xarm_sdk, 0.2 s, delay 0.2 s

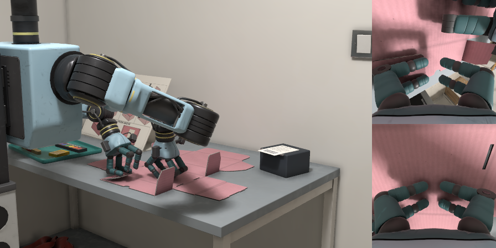R 472 -50 -3, 7 5 -100, 6 -100 -5, 18, tips 19 -17 109, 19 17 110, -19 16 108, -19 -17 109. L 377 8 24, 3 -59 -81, 4 -81 59, 17, tips 19 17 109, 19 -17 109, -19 -17 109, -19 17 109. Base. Camera -595 -1122 485, 72 67 -20, 68 -73 0
right.set_servo_cartesian([472.2, -50.4, -3.1, -177.3, -4.5, 3.2])
right.set_gripper_position(135)
right.move_thumb(18.6, -16.9, 109.4)
right.move_index(18.6, 17.1, 109.7)
right.move_middle(-18.6, 15.7, 108.2)
right.move_ring(-18.6, -17.3, 109.2)
left.set_servo_cartesian([376.6, 7.6, 24.0, 143.9, 0.2, 2.9])
left.set_gripper_position(131)
left.move_thumb(18.6, 16.8, 109.1)
left.move_index(18.6, -16.5, 108.9)
left.move_middle(-18.6, -16.8, 109.0)
left.move_ring(-18.6, 16.7, 108.7)
base.move(0.0, 0.0, 0.0)

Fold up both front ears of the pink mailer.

right.set_servo_cartesian([472.4, -51.0, -12.3, -177.0, -5.1, 3.1])
right.set_gripper_position(137)
right.move_thumb(18.6, -17.0, 109.5)
right.move_index(18.6, 17.2, 109.6)
right.move_middle(-18.6, 30.7, 119.2)
right.move_ring(-18.6, -19.3, 110.5)
left.set_servo_cartesian([377.5, 4.4, 14.4, 146.8, 0.0, 2.9])
left.move_thumb(18.6, 16.9, 108.4)
left.move_index(18.6, -16.5, 109.0)
left.move_middle(-18.6, -16.4, 109.7)
left.move_ring(-18.6, 17.2, 108.8)
